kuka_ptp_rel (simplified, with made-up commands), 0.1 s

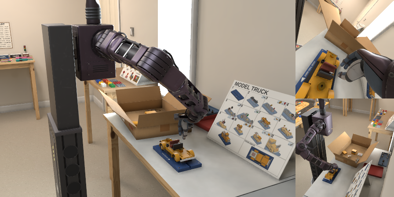R joints 51 86 -91 103 138 -41 -98, 315 -300 95, 0 14 -99, 25 96 14, 15, tips 13 25 105, 20 53 105, 5 54 105, -8 34 55, -18 33 50. Torso joints 748. Base. Camera -273 -1261 575, 39 88 -28, 91 -41 -1

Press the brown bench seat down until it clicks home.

PTP_REL {A1 -0.44, A2 -0.25, A3 -0.06, A4 -0.29, A5 -0.67, A6 -1.86, A7 -2.85}
GRIP(15.7)
